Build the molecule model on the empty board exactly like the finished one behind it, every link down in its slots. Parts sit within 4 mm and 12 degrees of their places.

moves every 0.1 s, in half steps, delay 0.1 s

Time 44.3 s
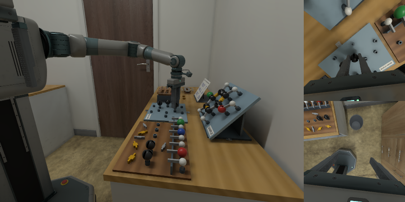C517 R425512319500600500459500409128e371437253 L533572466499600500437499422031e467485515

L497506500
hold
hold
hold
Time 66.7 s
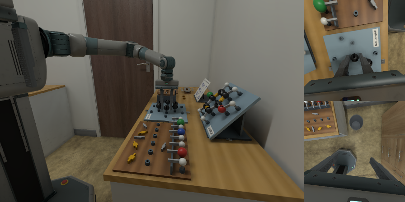C517 R425512319500600500459500409128e371436254 L520573461500600499401500517039e462484521

L496458498
L495448494
L495454476
L493468450502502499500e524486472
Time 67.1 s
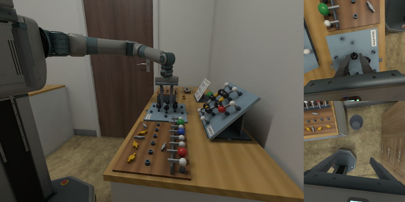C517 R425512319500600500459500409128e371436254 L519567460500600499401500517039e462483522

L490484423502506499500
L486494398500508500500
L485496382500508500490
L483498376500508500500
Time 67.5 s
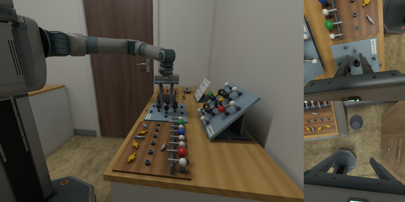C517 R425512319500600500459500409128e371436254 L518564447500600499402500520037e466481516

L483498373500508500491e554498412
L481498374500508500500
L483496373500510500500
L481496374500510500500
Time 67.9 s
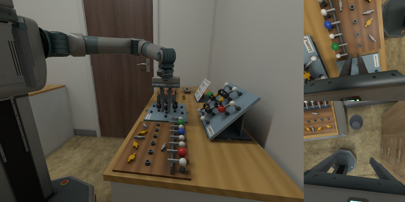C517 R425512319500600500459500409128e371436254 L515565425500600500403500525020e475481502

L484498375500510500500
L483498376500508500500e537504393
L484498375500508500500e534498388
L484498375499508498500
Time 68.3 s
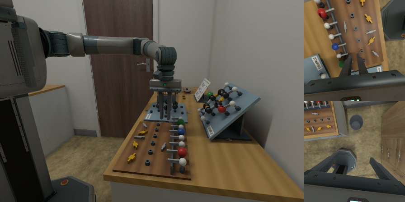C517 R425512319500600500459500409128e371436254 L513564404499600500405499530020e482482485

L484504378499508498500
L483516383499508498500
L486530401500508500500
L490544423500508500500
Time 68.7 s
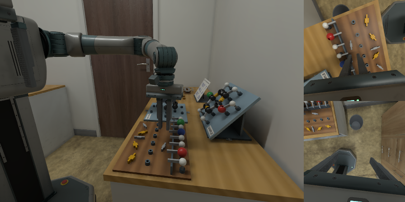C517 R425512319500600500459500409128e371436254 L510566383500600500406500534020e486483466

L493546450
L494538475499502498500
L496522491
hold
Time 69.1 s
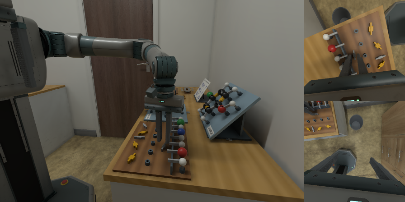C517 R425512319500600500459500409128e371436254 L509574374500600500407499537020e487488455

hold
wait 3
L500498503
hold
L500498503
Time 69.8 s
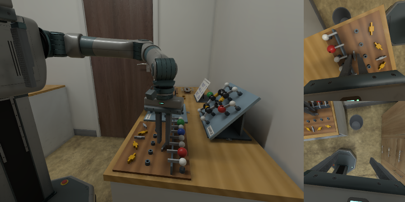C517 R425512319500600500459500409128e371436254 L509574374500600500407500537020e487489455

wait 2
L498504501
L498512501500502500500
L498522501
L498528501e498512491
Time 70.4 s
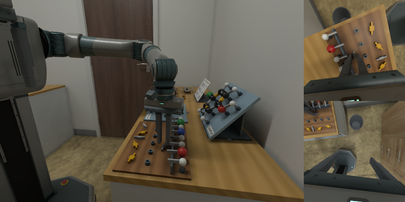C517 R425512319500600500459500409128e371436254 L509575374500600500407500537020e487489455

L498526501
L498520501
hold
L498504501
